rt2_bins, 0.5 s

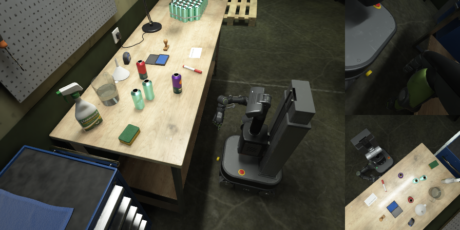R 275 -169 356, -1 -9 -100, 10 99 -9, 45, tips 16 8 114, 17 89 112, 6 50 71, -12 47 64, -26 44 58. Camera 260 869 1661, 24 -61 -75, -96 -28 -8

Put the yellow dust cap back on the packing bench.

0 128 129 104 128 128 128 118 128 128 128 128 128 128 128 128 128 128 128 128 128 128 128
